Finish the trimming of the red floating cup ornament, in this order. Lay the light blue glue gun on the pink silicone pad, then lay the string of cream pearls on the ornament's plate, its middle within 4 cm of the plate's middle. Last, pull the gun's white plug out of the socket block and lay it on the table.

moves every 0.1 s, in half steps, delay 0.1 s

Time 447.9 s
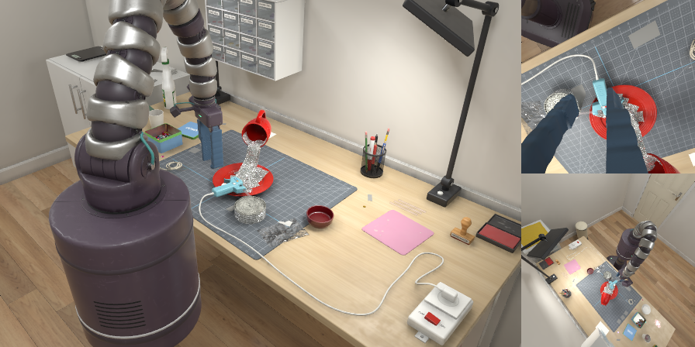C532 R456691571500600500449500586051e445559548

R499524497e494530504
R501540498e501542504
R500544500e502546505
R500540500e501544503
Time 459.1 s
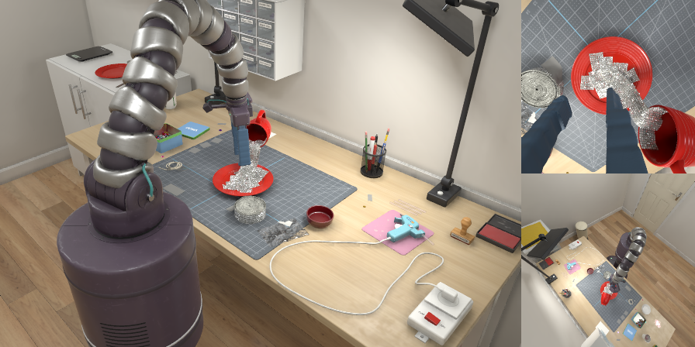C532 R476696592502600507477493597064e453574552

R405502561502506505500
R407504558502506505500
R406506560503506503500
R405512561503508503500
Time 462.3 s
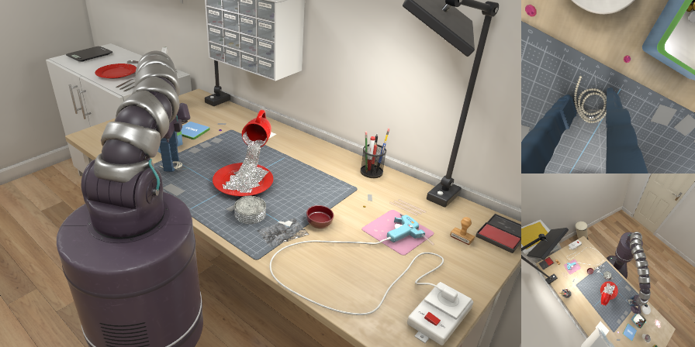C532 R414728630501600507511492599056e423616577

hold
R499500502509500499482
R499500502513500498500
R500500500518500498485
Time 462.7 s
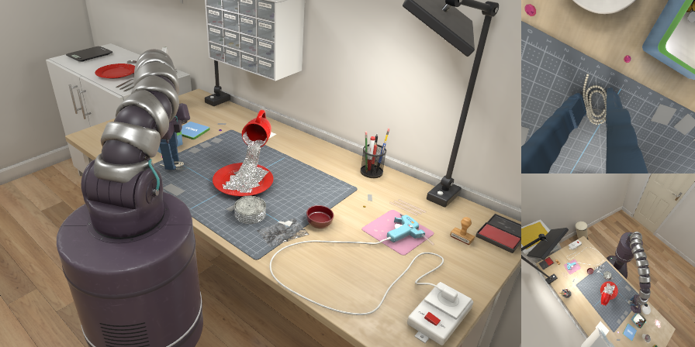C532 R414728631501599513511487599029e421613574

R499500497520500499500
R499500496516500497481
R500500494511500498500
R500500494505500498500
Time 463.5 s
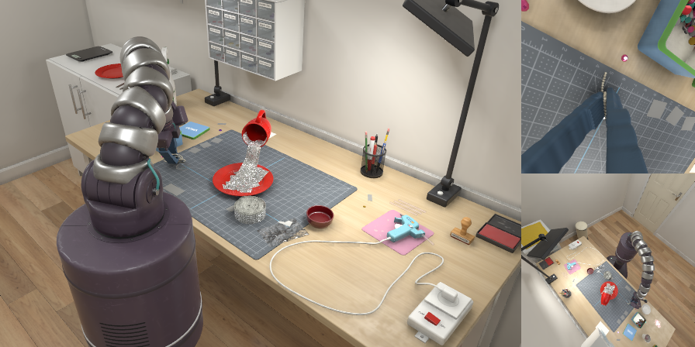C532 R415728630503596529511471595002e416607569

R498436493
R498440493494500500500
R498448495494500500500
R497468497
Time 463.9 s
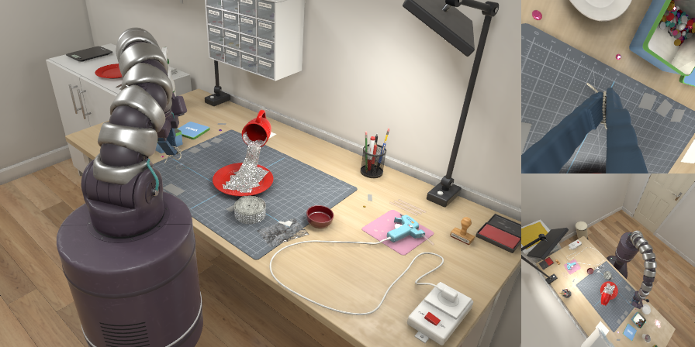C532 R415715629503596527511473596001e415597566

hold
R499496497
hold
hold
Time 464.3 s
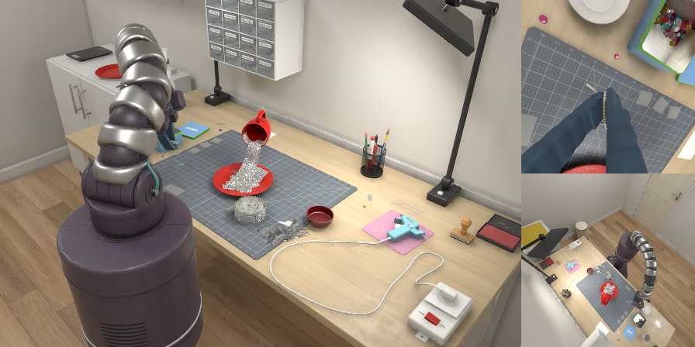C532 R414713629503597525511474596001e415596566

R517494489501490498500
R533492480501478496500
R546488472501470492500
R554488469500468489500
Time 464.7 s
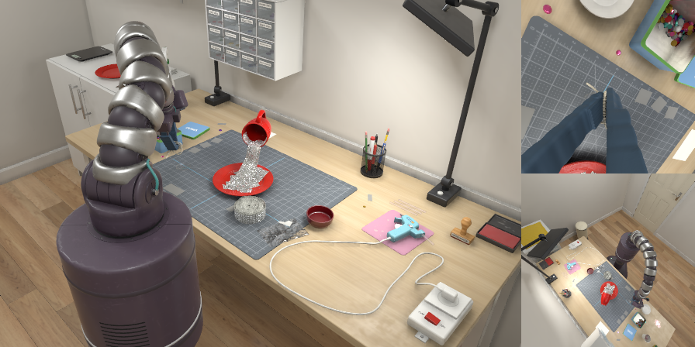C532 R418713627502596527502473596001e417594565

R557486467500464489500
R558490464500464489500
R557488465500466487500
R560488464500464487500
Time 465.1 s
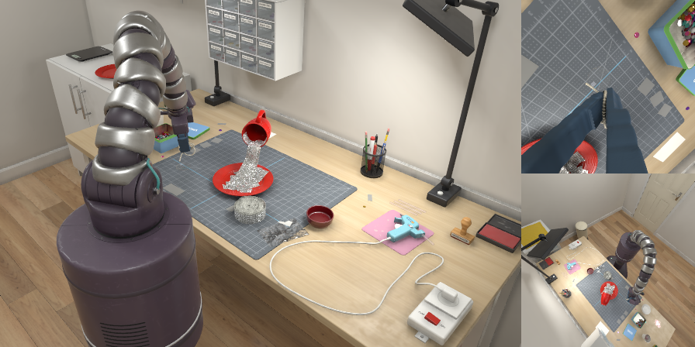C532 R432711620500596529472472592001e426587561

R561488467500464487500
R564492464500464487500
R566492464500464487500
R567494461500466487500
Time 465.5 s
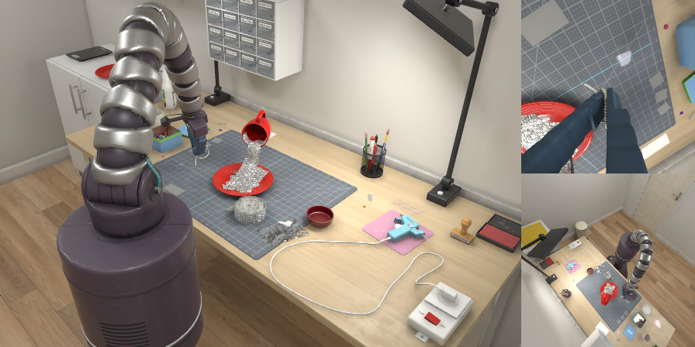C532 R445709613500595531446474580001e441583557

R573496458500464487500
R574496461500464487500
R576498460502466488500
R573504458502468488500
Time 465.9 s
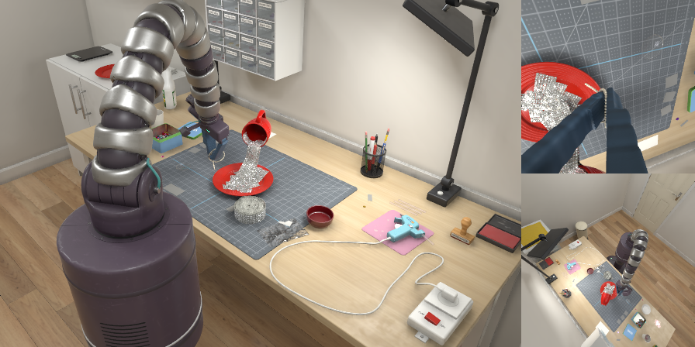C532 R460709604499595533425478562001e459582550

R559516466502474490500
R544526478501482492500
R528536487499490496500
R517540493499496497500
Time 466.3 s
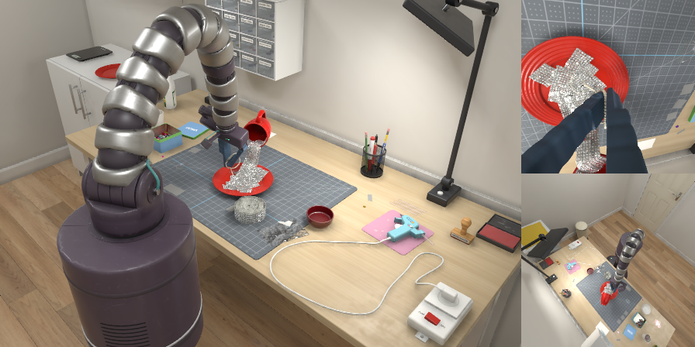C532 R472714598499594534414482547001e471588545

R507538498
R501530496499500497512
R501514498499500496500
R501502498499502496526
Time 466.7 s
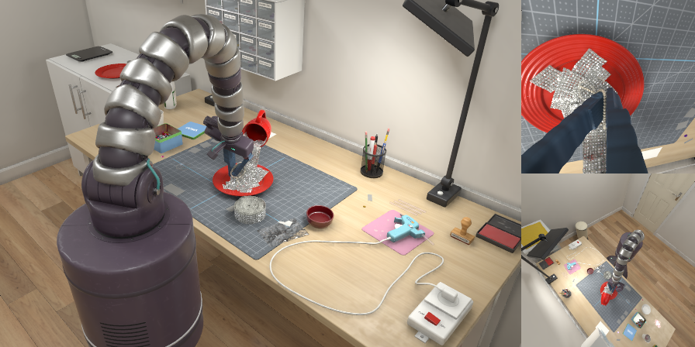C532 R474722598499594533413483546003e472593547

R499496497495502492500
R499496497492502487527
R500500500493502485500
R499498497492504487525
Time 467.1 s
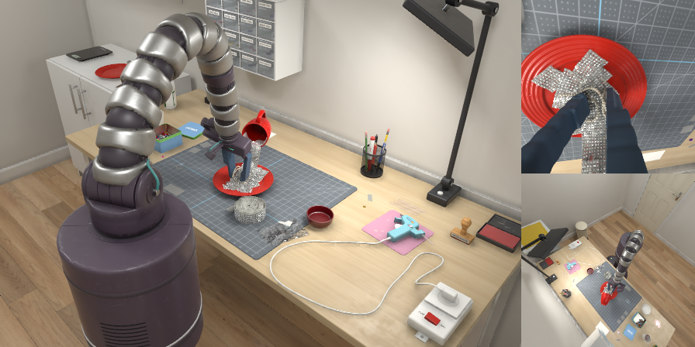C532 R474722598507595530413491548046e461592553

R499498497495502492500
R499496497498500495500
hold
R498496499501500498500
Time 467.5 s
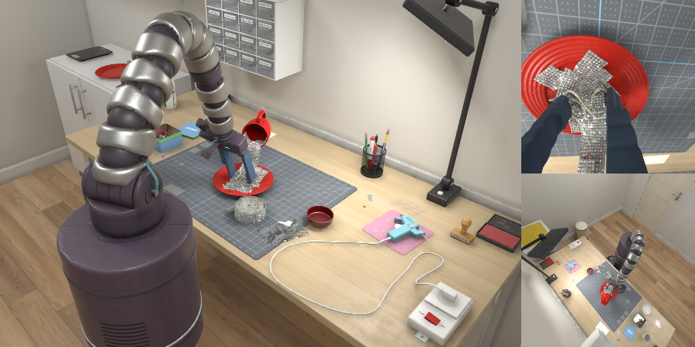C532 R474722598512596526413498549064e455592556

hold
hold
hold
hold
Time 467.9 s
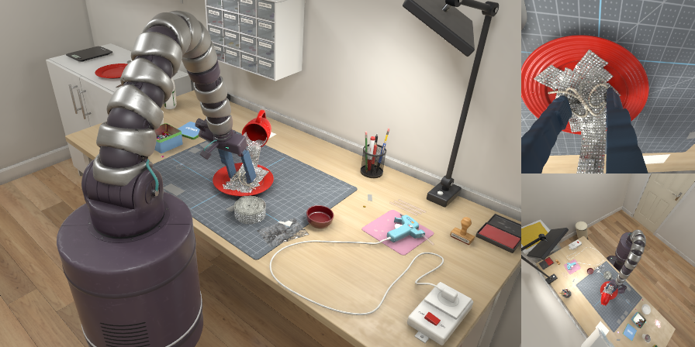C532 R474722598513596526413498549064e455592556

hold
R498478495
R495456492
R498432482500504500500
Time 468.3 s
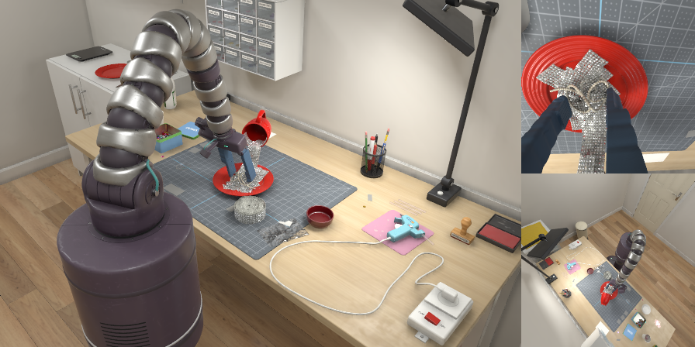C532 R474720597513596527413498549064e455591555

R506422470497508501500
R532426454496514505500
R555440435495522507497e539446452
R570456423495526507500e548458449
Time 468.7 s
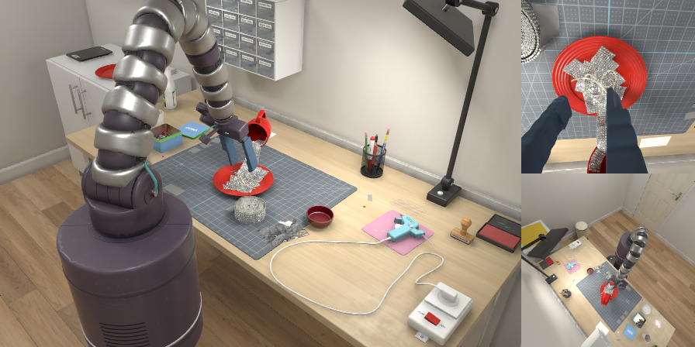C532 R480703587513596525419496558063e458575544

R573462422495526507496e552466451
R578468420495528507500
R579472422496530505500
R580476420494530504500
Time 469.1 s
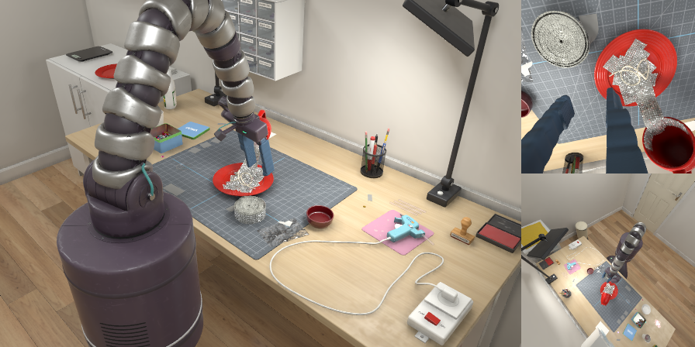C532 R497697571512597522432492573059e471568531

R578482420494528504500
R578486420494530504500
R581490417494530504496
R579492418494530504500
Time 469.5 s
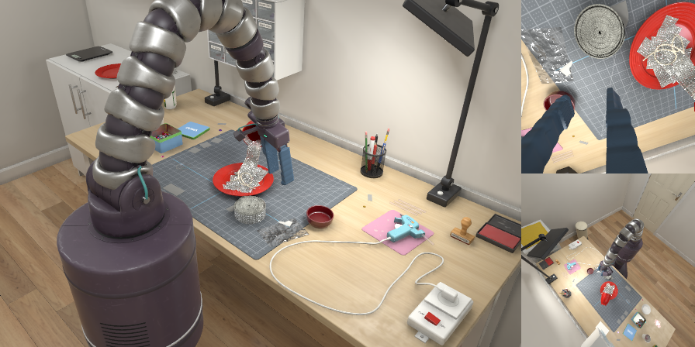C532 R514694554512598516450492586056e483565520

R579496418495530502500
R581498419495530502500
R579498418495530502500
R577498417496530501500
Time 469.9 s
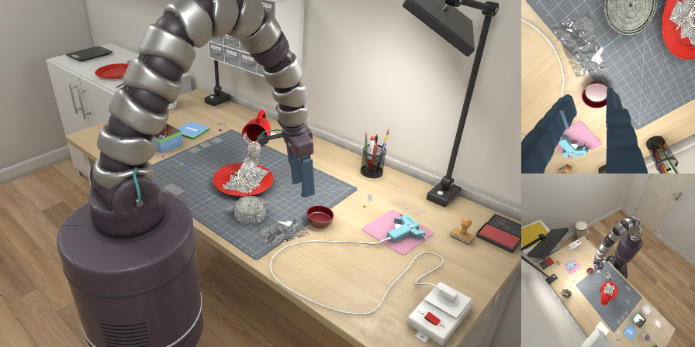C532 R531694536511599512470492595055e496566509

R579498418496530501496
R583496417496530501500
R581496417496530501500
R579498416494530500500
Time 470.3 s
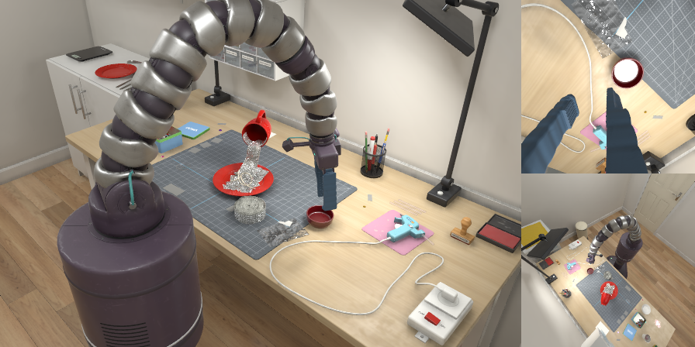C532 R548694519511599507492494599051e507568499

R581498417494530498497
R579500416496530499500
R583496417497530497500
R579500416496530499500
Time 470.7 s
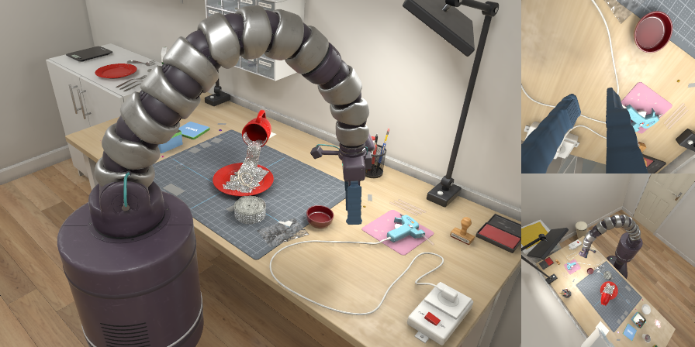C532 R566694501511599502514496599048e518572489

R579504418497530497500
R579506416497530497500
R579508418497530497496
R581510419495530496500
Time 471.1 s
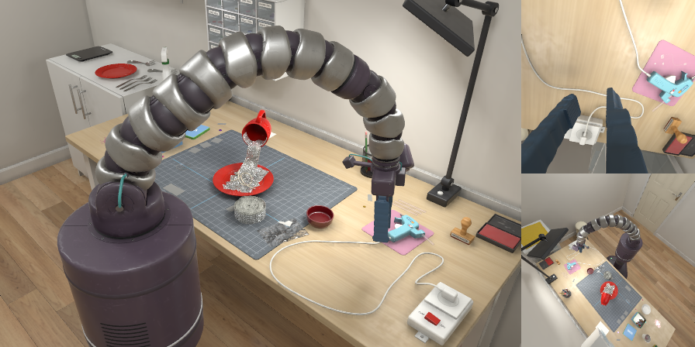C532 R583695484510599498536499593045e530579478

R576512419495528496500
R578516420496528494500
R579518418496528492500
R572516426498526493500
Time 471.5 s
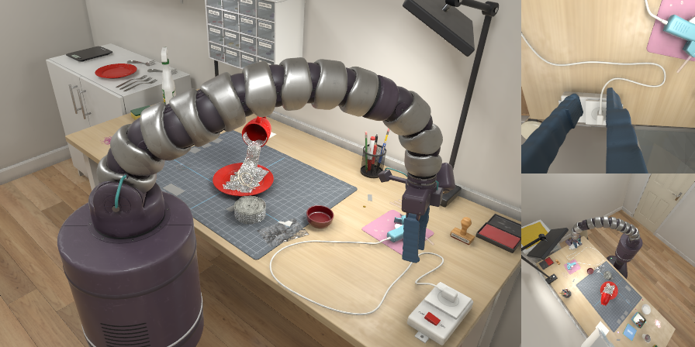C532 R600698467510599493555501584045e541592468

R564514436498524493497e536568460
R548512449496518494500e525562471
R532508465498512495500
R515504482
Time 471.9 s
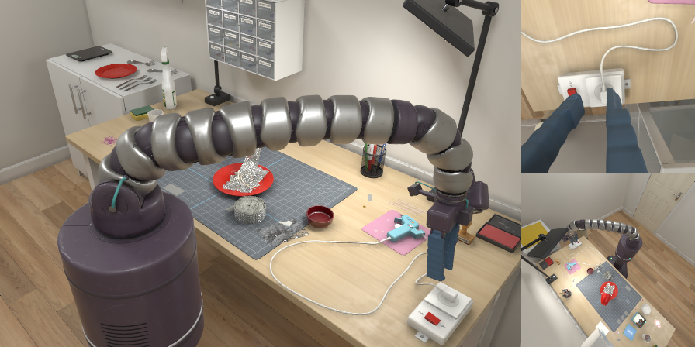C532 R611701456510599490566501575041e547605461

R505498493499502496500
hold
R497496501
R498498499
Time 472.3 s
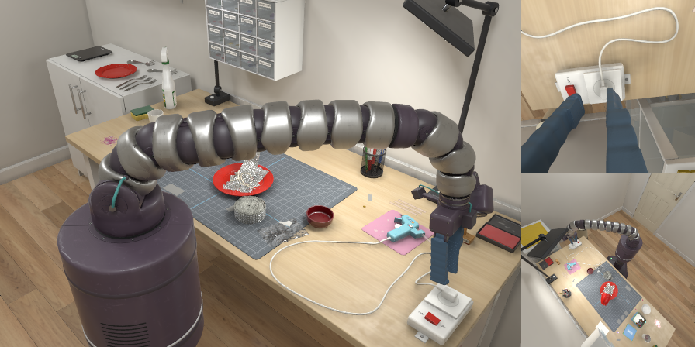C532 R612702455511599490566500575041e547604461

R503510497499502497500
R509526493498504495497
R512538490496504492500
R512544490496504492500
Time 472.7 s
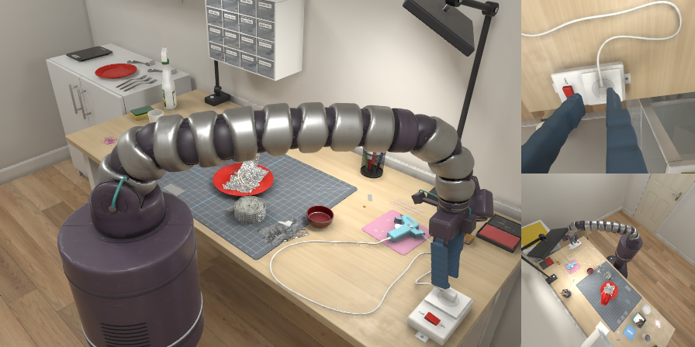C532 R614707454514598488568499573038e547608461

R508544490498504495500
R505542491
R505532493
R504524495501500498481
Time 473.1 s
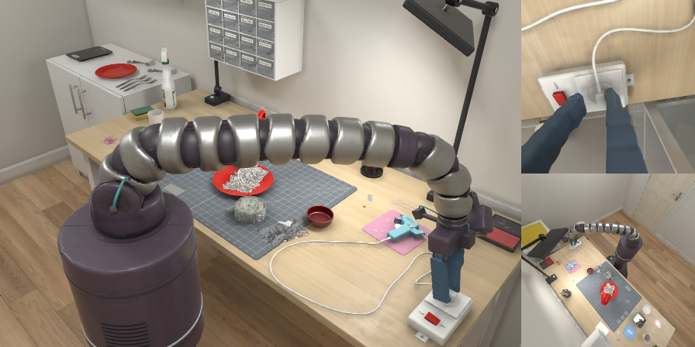C532 R615716452515598487569499572038e549617461

R499512496
R496502494
hold
hold
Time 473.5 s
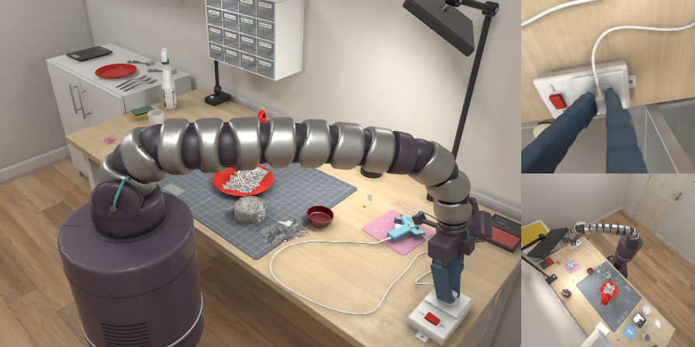C532 R615718451516598487569499572020e549618460

R498496499500500500480
hold
hold
hold
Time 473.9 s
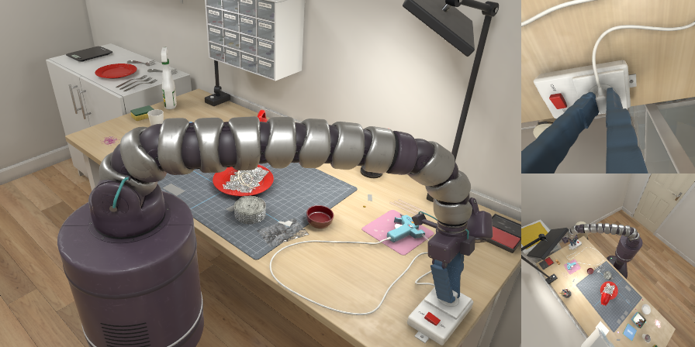C532 R615718451515598487569498572017e549618460

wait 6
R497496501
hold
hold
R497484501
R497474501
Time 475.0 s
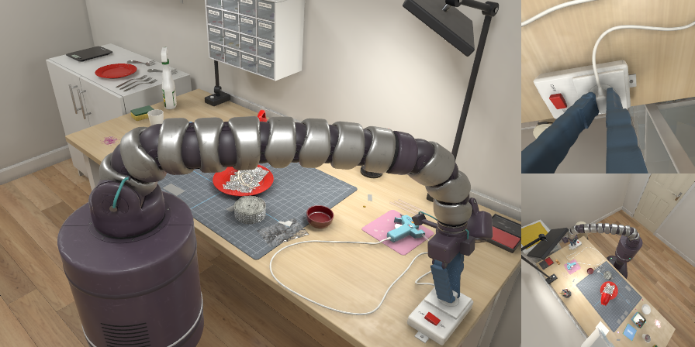C532 R615718451516598487569498572017e549617460

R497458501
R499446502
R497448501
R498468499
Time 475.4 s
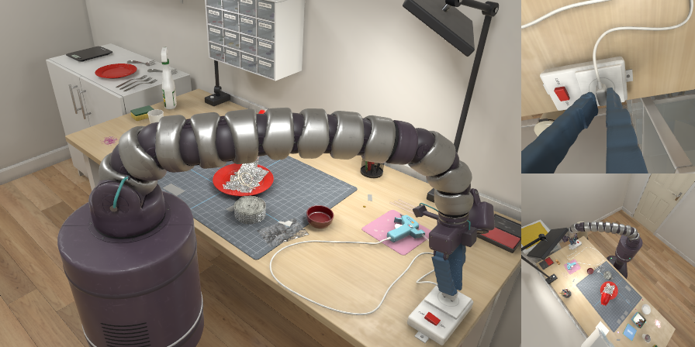C532 R615710452516598487569498572018e548610461

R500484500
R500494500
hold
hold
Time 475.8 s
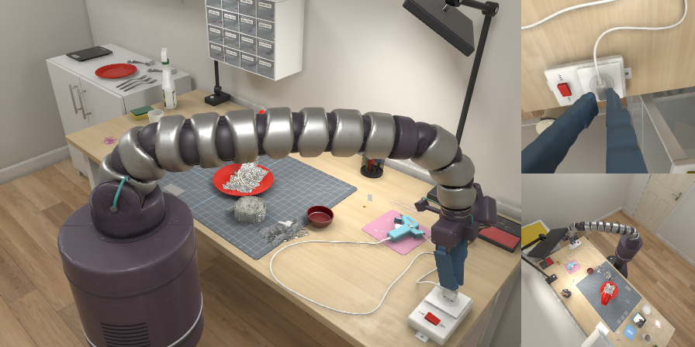C532 R615708452515598487569499572018e548610461

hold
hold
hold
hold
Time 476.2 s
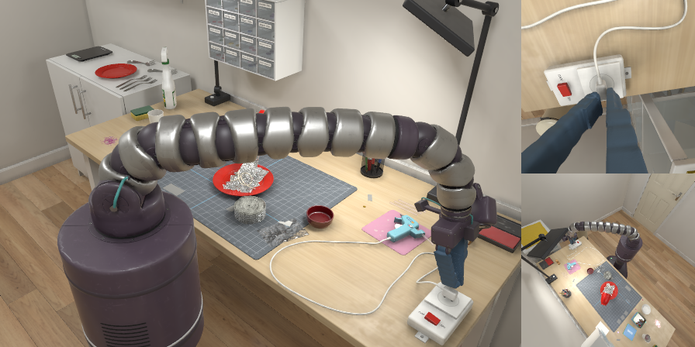C532 R615708452515598487569499572000e548610461

R498496499501500498524
hold
R498496499500500500500
hold
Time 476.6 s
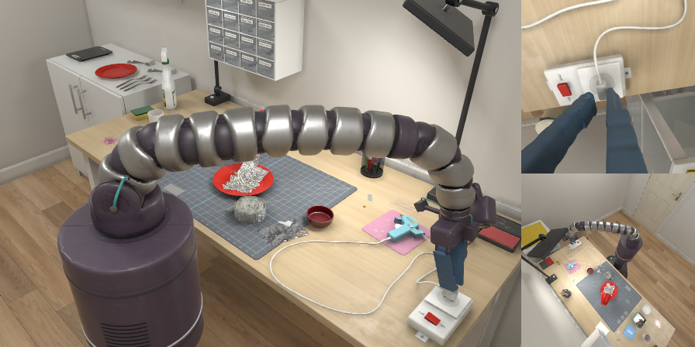C532 R615708452516598487569498572024e548609461

R498498499500500500514
hold
hold
hold
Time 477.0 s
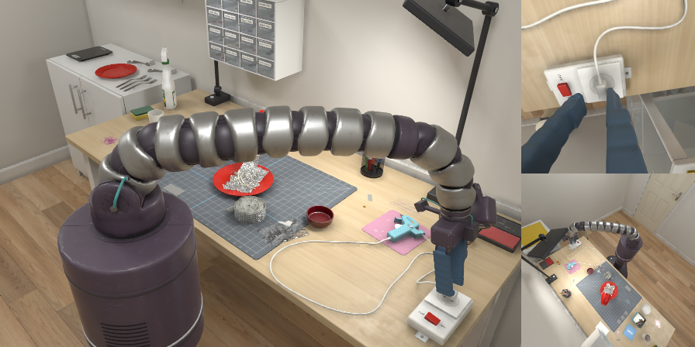C532 R615708452516598487569498572038e548609461

R497498501
R496508505
R495520509
R498530506
R501532498
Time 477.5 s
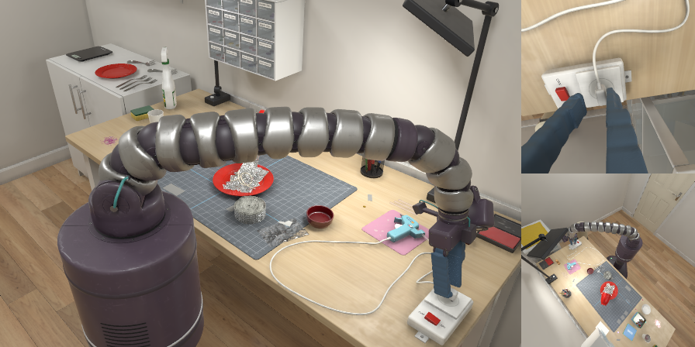C532 R615712453516598487569498572038e548613462

R502530494
R504520495499500497482
R499510496
R495500496
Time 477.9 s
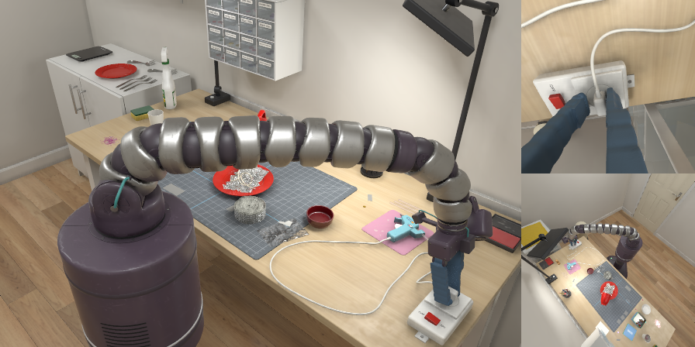C532 R616718452516598487570499572024e549617461

hold
hold
R498496499500500500480
hold
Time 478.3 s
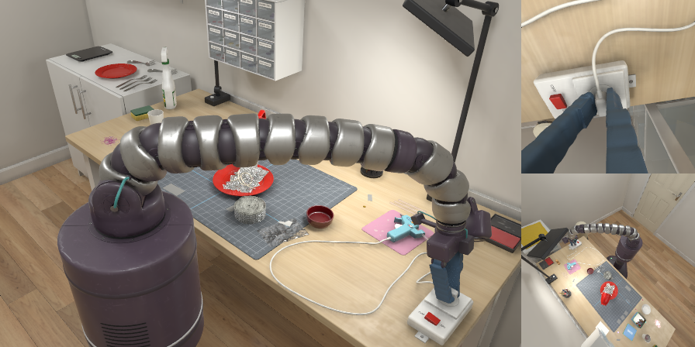C532 R615718452516598486570498572018e548617461

hold
hold
hold
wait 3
R499484502
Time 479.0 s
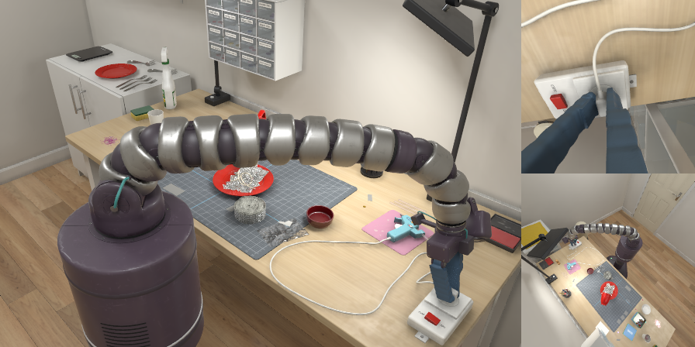C532 R615718451516598486570499572017e548617461

R499474502
R499462502
R499456502
R498460499
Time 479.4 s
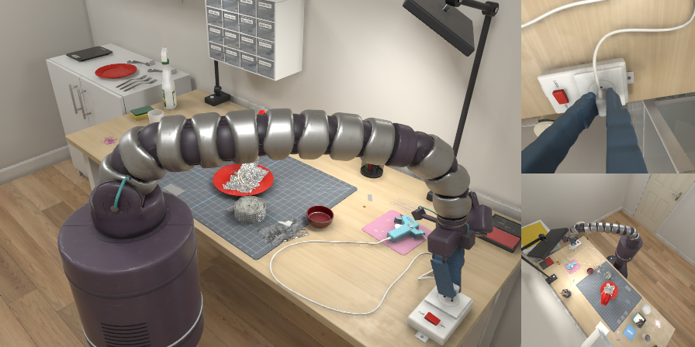C532 R615712452517598487569498572016e548611461

R498468499
R498480499
hold
hold
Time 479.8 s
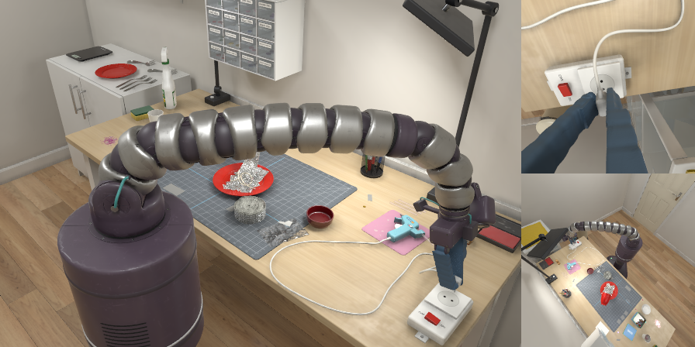C532 R615708452516598487570498572016e547609461

hold
hold
R492498504505506493500e492484487
R484498509507512488500
R478494507509514486500
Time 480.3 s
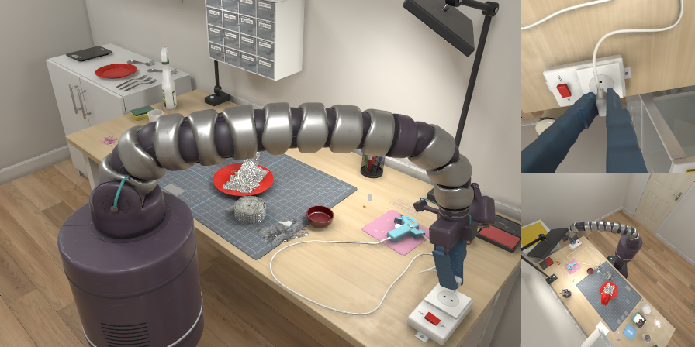C532 R615709452519597487572495570016e545604461

R475496510512516483500e471462485
R473496511516518480500e465464485
R466500511518522479500e462472495
R464500512518524479500
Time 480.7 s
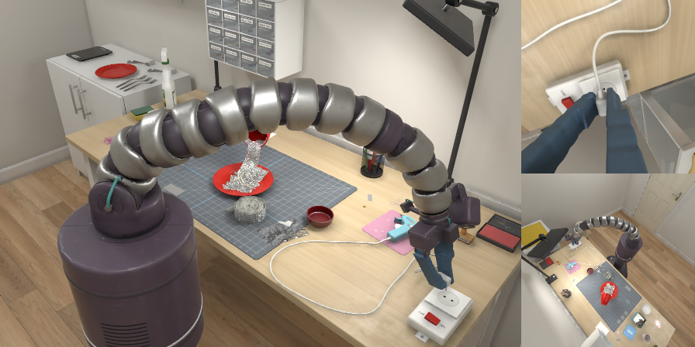C532 R610709454531595492577480561016e539597459

R466504511517524476500
R465510513516524478500
R470512513513524475500
R471516511511522474500
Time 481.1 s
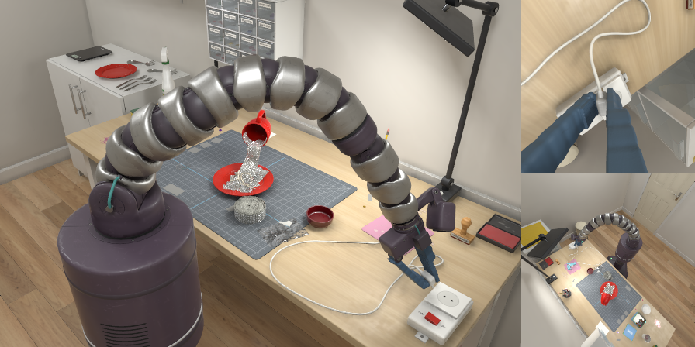C532 R602710457549587498580455540016e530593460

R471524509511522474500
R474532508510522474500
R476534508508520473500
R476534508508518473500
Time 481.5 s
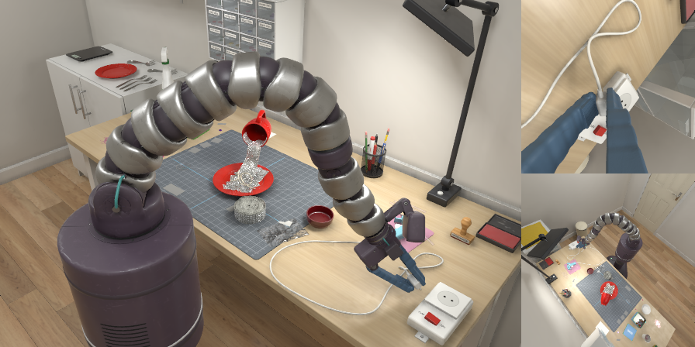C532 R597716459564577497575439524016e527599459

R481530506508514477500
R490522505506508483500
R493516502502504490500
hold
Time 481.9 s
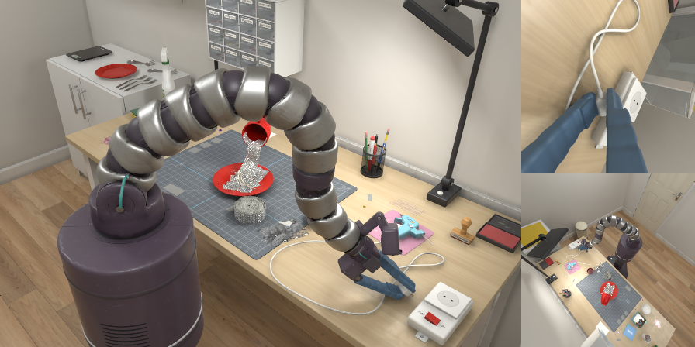C532 R593723460575565494566426513016e526614459

R500498500501500498500
hold
hold
R500496500498500499510
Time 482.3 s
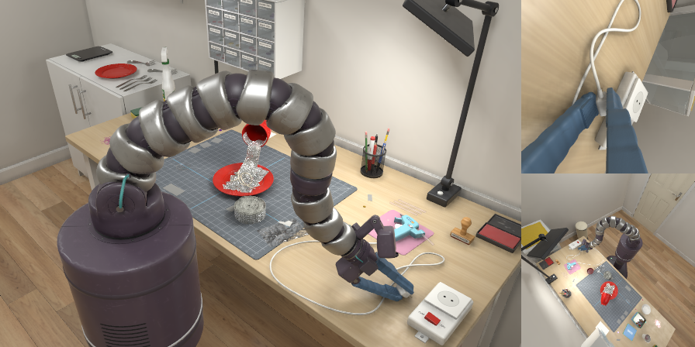C532 R593723460576565494565425512016e526614459

R500494500498500499511
R500492500
R494496500502500501512
R485492499502500507500
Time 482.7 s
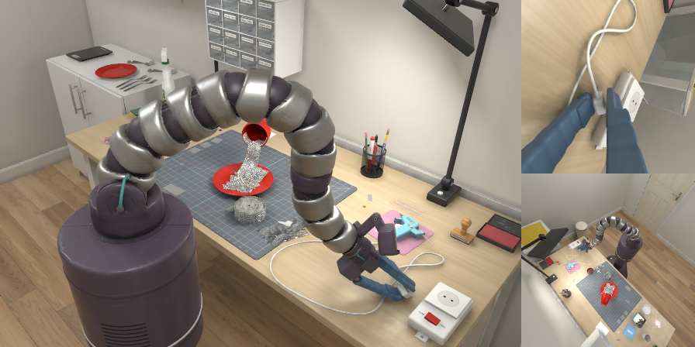C532 R594721461577564493564424512026e526613459

R475488499500498513510
R476476502499498515500
R478470503500500517507
R489460500500500517500
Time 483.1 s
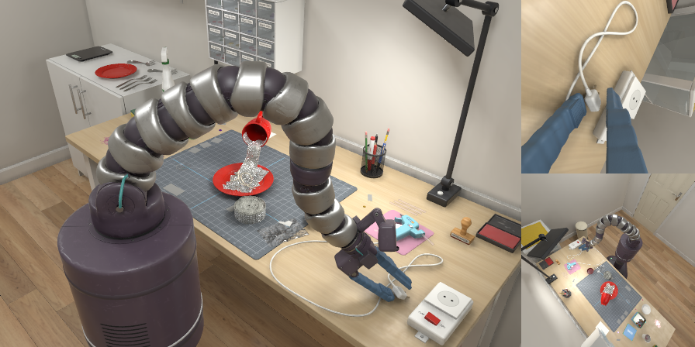C532 R590718461571570494570430512042e523603459

R492464497502500518505
R496460499503500516500
R498458499501500515505
R496462499501500515500
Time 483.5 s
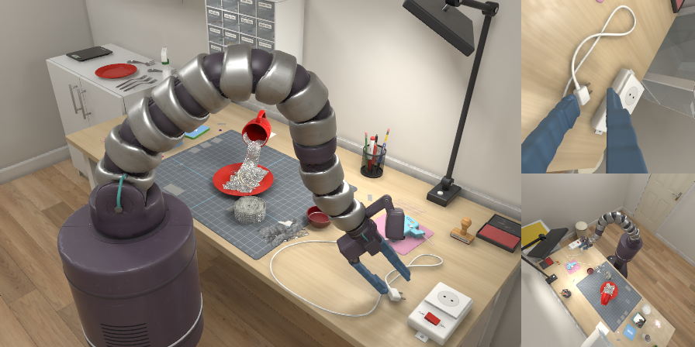C532 R589710461563578495578438511053e522591461

R496462499503500516506
R497460501503498516500
R498458499501498515505
R496458499501500515500
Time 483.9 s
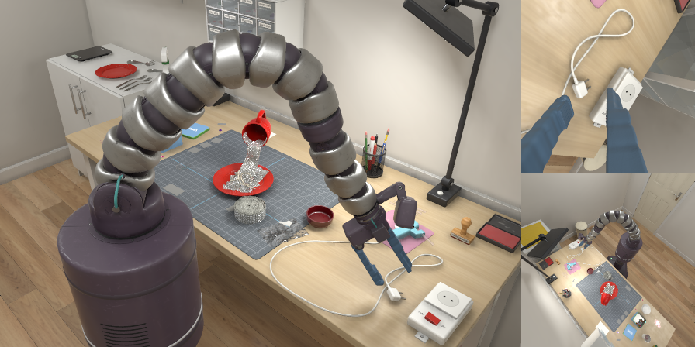C532 R588702461553585496584447511064e520581465

R496462501503500516504
R498466499502500513500
R498470499502500511500
R496480499
